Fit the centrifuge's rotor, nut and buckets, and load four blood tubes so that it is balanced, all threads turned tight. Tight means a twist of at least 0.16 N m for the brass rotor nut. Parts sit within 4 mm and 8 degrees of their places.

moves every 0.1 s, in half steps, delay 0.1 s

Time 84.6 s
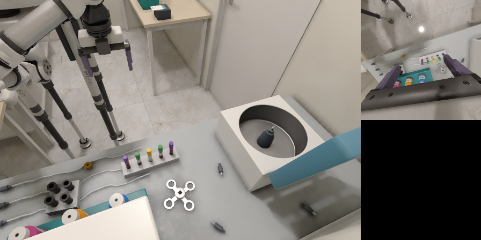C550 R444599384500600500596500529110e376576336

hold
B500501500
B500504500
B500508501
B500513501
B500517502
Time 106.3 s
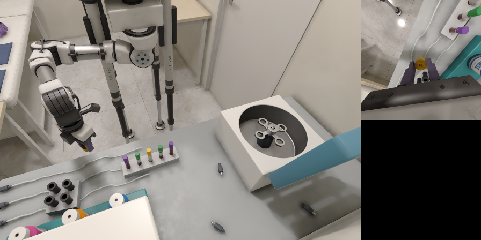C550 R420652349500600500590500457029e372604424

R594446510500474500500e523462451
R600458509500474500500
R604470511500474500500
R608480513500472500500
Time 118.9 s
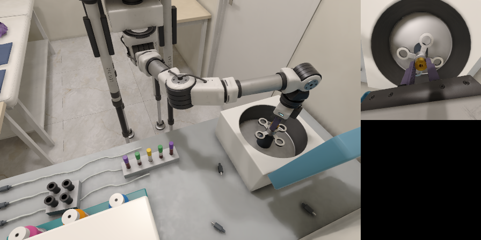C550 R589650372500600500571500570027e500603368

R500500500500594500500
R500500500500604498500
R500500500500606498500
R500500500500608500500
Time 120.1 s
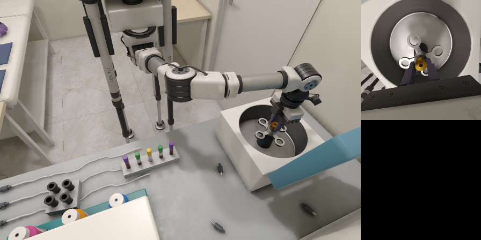C550 R589650372500600500504500400027e499597369

R500500500500608498500
R500500500500608498500
R500500500500608500500
R500500500500608500500e498492502
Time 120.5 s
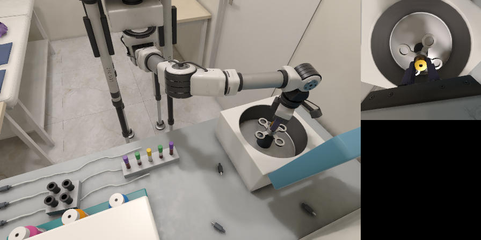C550 R589650371500600500439500421027e499594370

R500500500500608498500
R500500500500608500500
R500500500500608500500
R500500500500608498500
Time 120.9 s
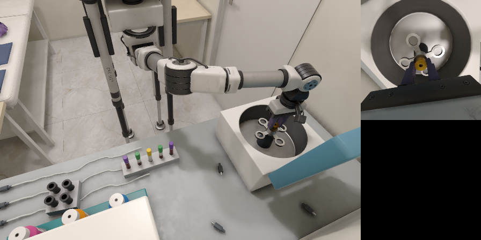C550 R589650371500600500400500497027e498591371

R500500500500608500500
R500500500500608500500
R500500500500608498500
R500500500500592500500
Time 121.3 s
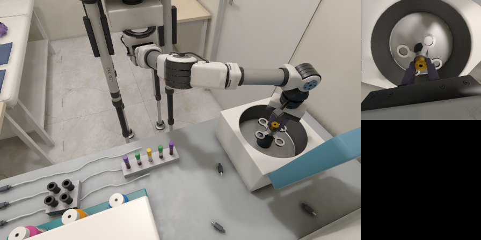C550 R589650371500600500422500562027e498588372

R500500500500568500500
R500500500500538498500
R500500500500516500500
hold
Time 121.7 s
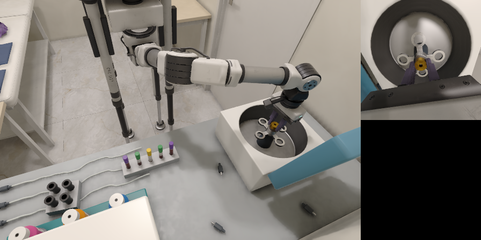C550 R589650371500600500455500589027e499586373

hold
R500500500500498500510
hold
hold
hold
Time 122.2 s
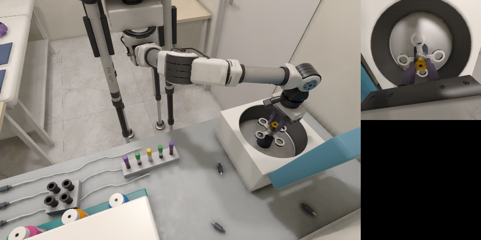C550 R589650371500600500454500589027e499586373

hold
hold
R500500500500492500500
R500500500500472500500
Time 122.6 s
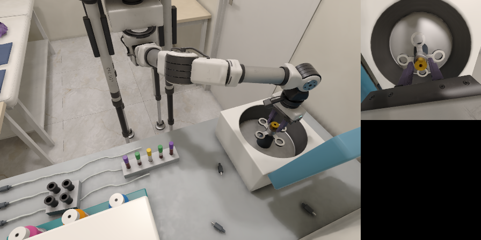C550 R589650371500600500454500589037e499586373

R500500500500448500500
R500500500500420500500
R500500500500402500500
R500500500500394500500
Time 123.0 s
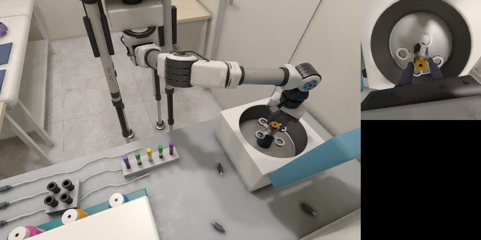C550 R589650371500600500419500559037e498587372

R500500500500394500500
R500500500500394500500
R500502500500392500500
R500500500500392498500
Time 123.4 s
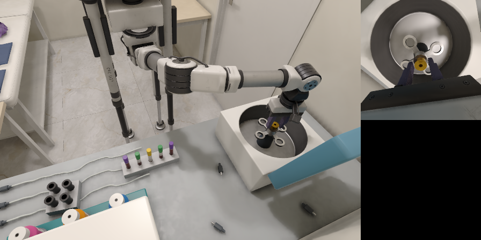C550 R589650371500600500401500485037e498591371

R500500500498394500500
R500500500498394500500
R502500500500392500500
R500500500500392500500
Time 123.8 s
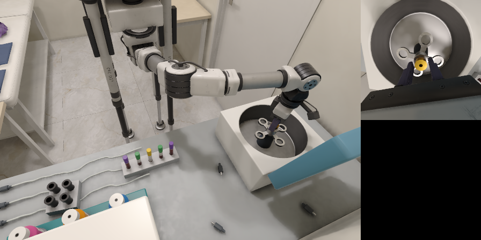C550 R589650371500600500449500414037e498595369

R500500500500394500500
R500500500500394500500
R500500500500394500500
R500500500500394500500
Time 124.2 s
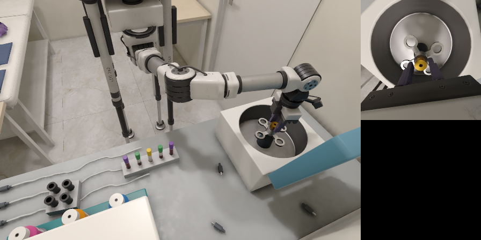C550 R589650372500600500515500401037e499597369

R500500500500394500500
R500500500500392500500
R500502500498392500500
R500500500498394500500
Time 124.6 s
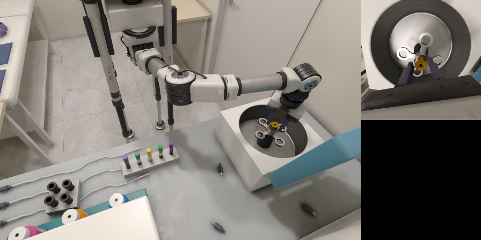C550 R589650371500600500586500449037e499600368

R500500500500394500500
R500500500500392500500
R500500500500392500500
R500500500500394500500
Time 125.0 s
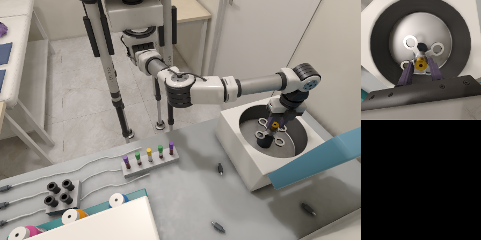C550 R589650371500600500597500525037e499602368

R500500500500394500500
R500500500498394500500
R500500500498402500500
R500500500498422500500
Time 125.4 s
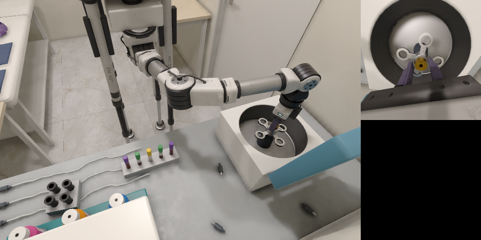C550 R589650372500600500560500580037e499603368

R500500500500446500500
R500500500500474502500
hold
R500500500500500500500
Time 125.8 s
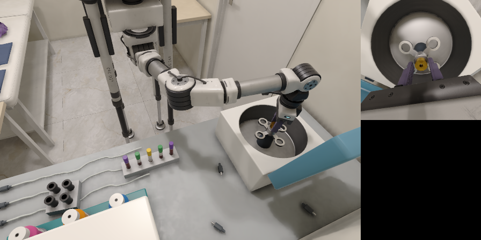C550 R589650371500600500531500595037e499604368

R500500500500500500481
hold
hold
hold
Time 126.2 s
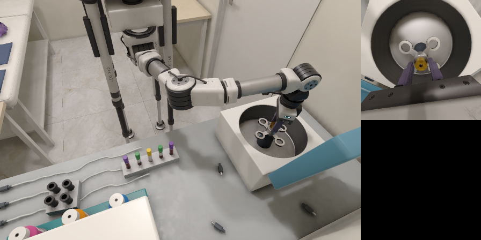C550 R589650371500600500531500595037e500604368

hold
hold
R500500500500508500500
R500500500500528498500
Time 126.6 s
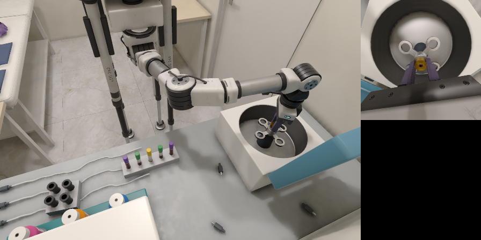C550 R589650372500600500531500595027e500604368

R500500500500554498500
R500500500500580500500
R500500500500598500500
R500500500500606498500
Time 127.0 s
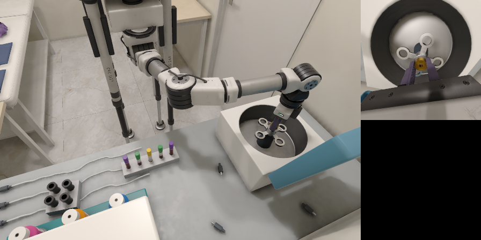C550 R589650372500600500577501564027e500603368

R500500500500608498500
R500500500500608498500
R500500500500606498500
R500500500500606498500
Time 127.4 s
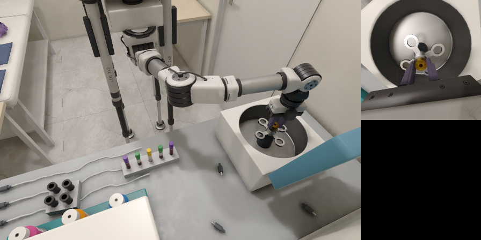C550 R589650371499600500600501491027e499601368

R500500500500606498500
R500500500500608498500
R500500500500608498500e496500498
R500500500500606498500
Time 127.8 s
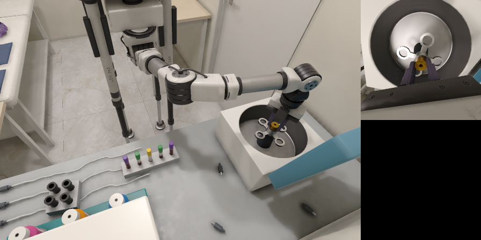C550 R589650372499600500571501430027e499599369

R500500500500606498500
R500500500500608498500
R500500500500608498500
R500500500500606498500
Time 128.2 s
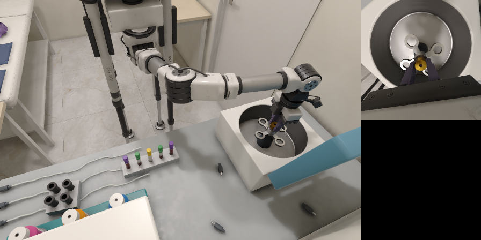C550 R589650372499600501501501400027e499598369

R500500500500606498500
R500500500500606500500
R500500500500608500500
R500500500500608500500
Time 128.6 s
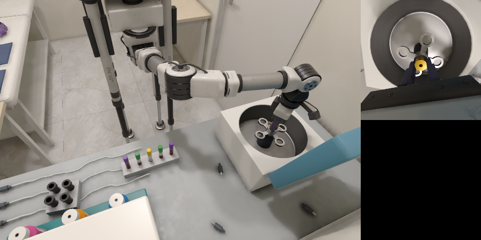C550 R589650372500600501423500436027e498595369

R500500500500606500500
R500500500500606500500
R500500500500608500500
R500500500500608500500
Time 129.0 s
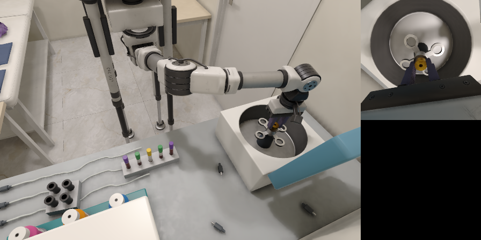C550 R589650372500600500400500499027e498592370

R500500500500606500500
R500500500500606500500
R500500500500598500500
R500500500500578500500
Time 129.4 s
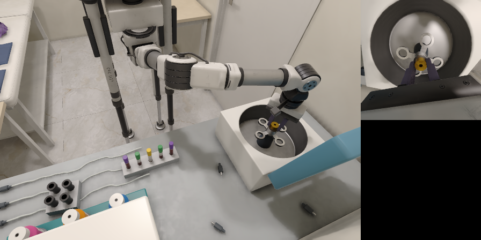C550 R589650371500600500434500575027e498588372

R500500500500554500500
R500500500500526500500
R500500500500508500500
hold
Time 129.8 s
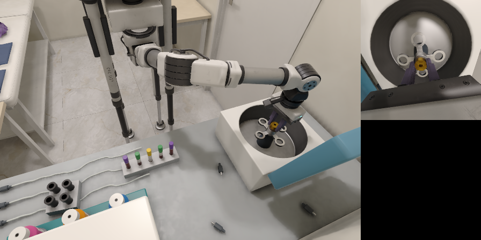C550 R589650371500600500454500589027e498586373

hold
R500500500500500500510
hold
hold
hold
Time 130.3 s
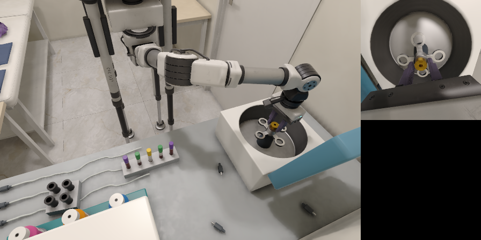C550 R589650371500600500454500589037e498586373

R500500500500492500500
R500500500500472500500
R500500500500446500500
R500500500500418500500
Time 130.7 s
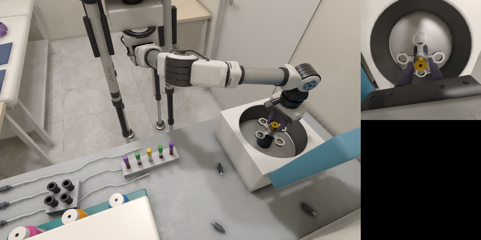C550 R589650372500600500437500578037e498587372

R500500500500402500500
R500500500500396500500
R500500500500394500500
R500500500498392500500
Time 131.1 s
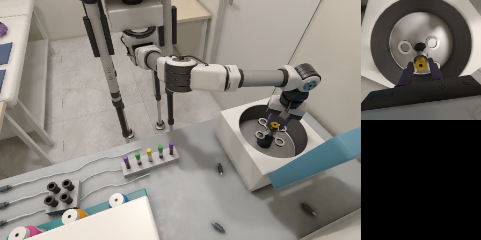C550 R589650372500600500401500514037e498591371

R500500500498392500500
R500500500500394500500
R500502500500394500500
R500500500500392500500
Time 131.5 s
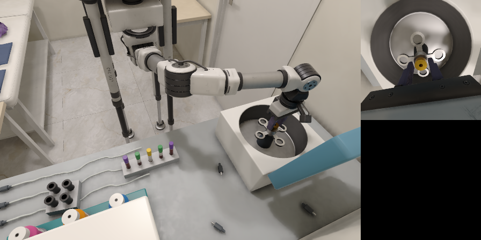C550 R589650372500600500414500448037e498594370

R500500500500392500500
R500500500500394500500
R500500500498394500500
R500500500500394500500
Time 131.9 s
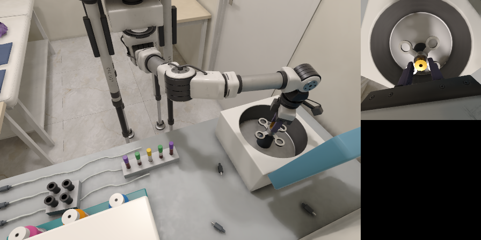C550 R589650371500600500476500403037e499597369

R500500500500394500500
R500502500500392500500
R500500500500392500500
R500500500500394500500
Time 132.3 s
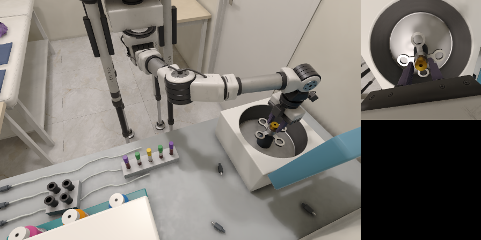C550 R589650372500600500552500415037e499599368

R500500500498394500500
R500500500498394500500
R500500500500392500500
R500500500500392500500
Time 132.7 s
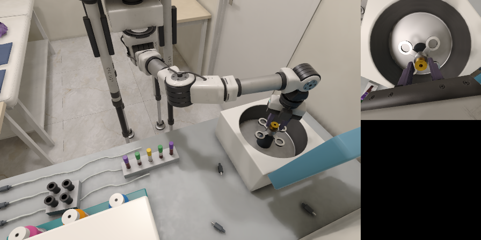C550 R589650372500600500597500476037e499601368

R500500500500394500500
R500500500500394500500
R500500500498394500500
R500500500498394500500
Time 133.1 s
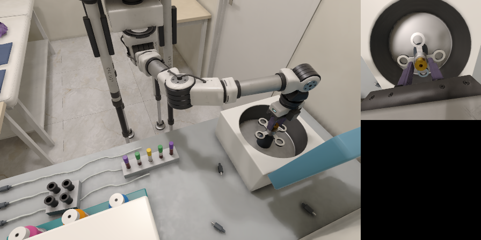C550 R589650372500600500585499552037e499603368

R500500500500400502500
R500500500500420502500
R500500500500446500500
R500500500500474500500
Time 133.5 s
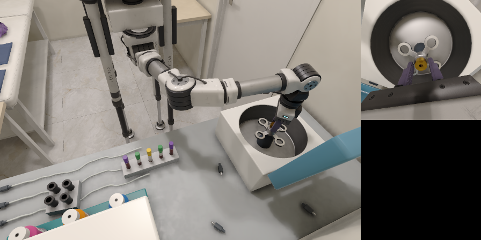C550 R589650372500600500533500594037e499604368

hold
hold
R500500500500502500481
hold
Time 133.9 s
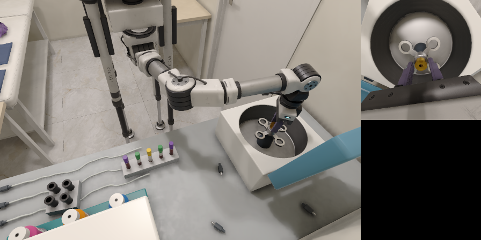C550 R589650371500600500530500595037e500604368

hold
hold
hold
hold
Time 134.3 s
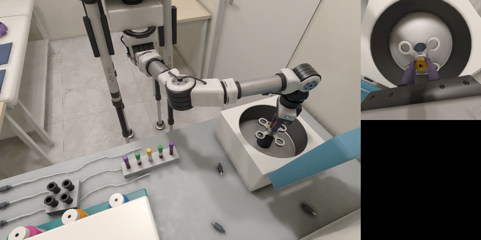C550 R589650372500600500531500595027e499604368

R500500500500508500500
R500500500500528500500
R500500500500552500500
R500500500500580500500
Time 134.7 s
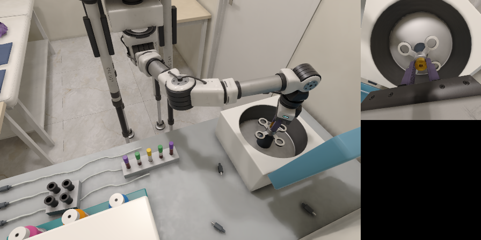C550 R589650372500600500549500587027e499604368

R500500500500598500500
R500500500500606500500
R500500500500608500500
R500500500500608500500
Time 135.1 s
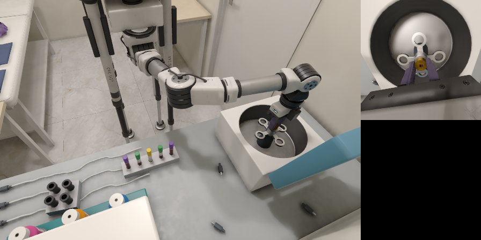C550 R589650372500600500592500540027e499603368

R500500500500606500500
R500500500500606498500
R500500500500606498500e500496500
R500500500500608500500
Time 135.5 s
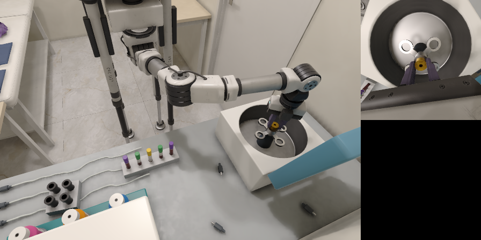C550 R589650372500600500589500454027e499601368

R500500500500608500500
R500500500500606498500
R500500500500606498500
R500500500500608500500
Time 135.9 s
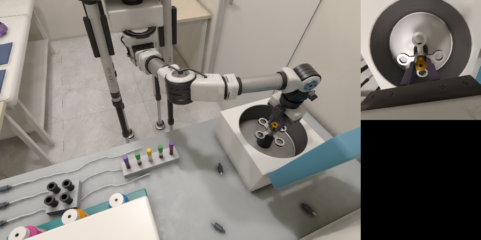C550 R589650372500600500531500405027e499599369

R500500500500608500500
R500500500500606498500
R500500500500606498500
R500500500500606500500
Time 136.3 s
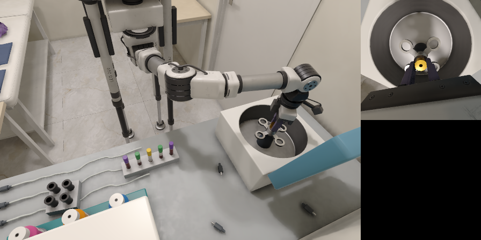C550 R589650371500600500463500407027e499597369

R500500500500608500500
R500500500500608498500
R500500500500606498500
R500500500500606498500
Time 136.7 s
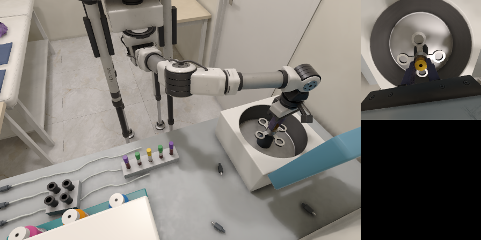C550 R589650371500600500408500460027e498594370

R500500500500608498500
R500500500500608498500
R500500500500606498500
R500500500500606498500e498490502
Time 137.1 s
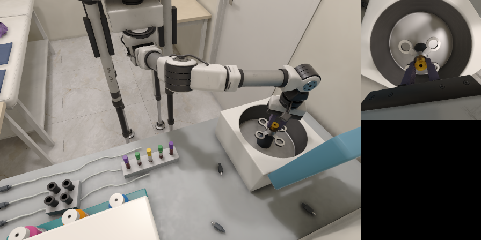C550 R589650371500600500411500546027e498589372

R500500500500598500500
R500500500500578500500
R500500500500554498500
R500500500500528500500
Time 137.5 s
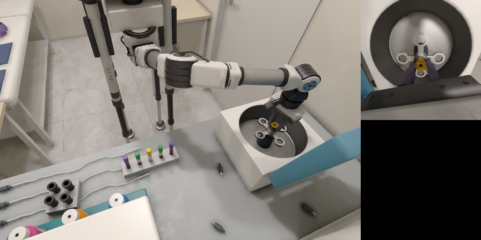C550 R589650371500600500448500585027e498588372

hold
hold
R500500500500498500510
hold
hold
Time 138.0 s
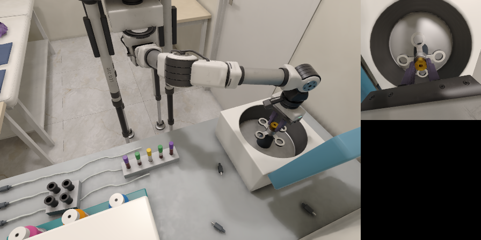C550 R589650371500600500454500589028e498587372

hold
hold
R500500500500484500500
R500500500500460500500
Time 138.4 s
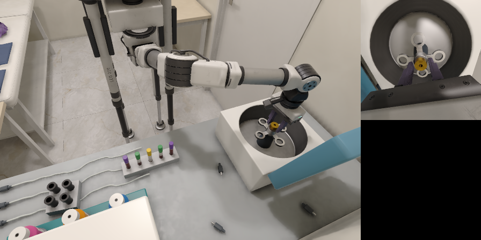C550 R589650371500600500453500588037e498587372

R500500500500432500500
R500502500500408500500
R500500500500396500500
R500500500500394500500
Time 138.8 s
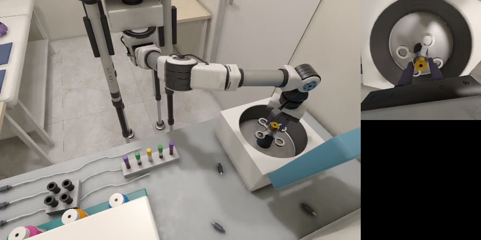C550 R589650371500600500409500542037e498590371

R500500500500394500500
R500500500500394500500
R500500500500392498500
R500500500498392500500
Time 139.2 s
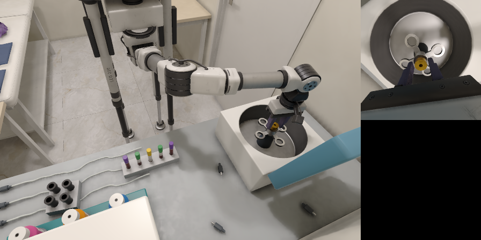C550 R589650372500600501403500475037e498593370

R500500500498394500500
R500500500500394500500
R500500500500394500500
R500500500500394500500
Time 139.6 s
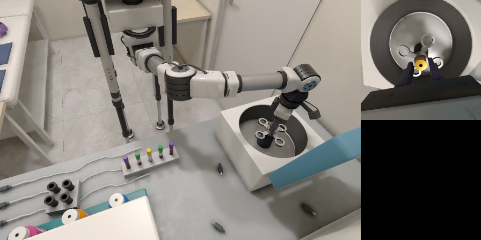C550 R589650371500600500458500409037e498597369

R500500502500392500500
R500500500500392500500
R500500498500394500500
R500500500500394500500
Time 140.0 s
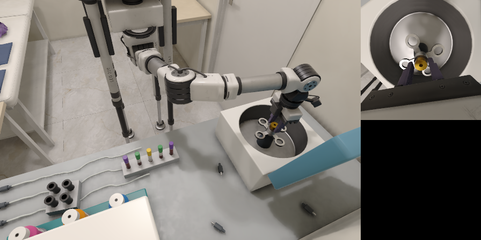C550 R589650371500600500525500403037e499599369

R500502500498392500500
R500502500498392500500
R500500500500394500500
R500498500500394500500
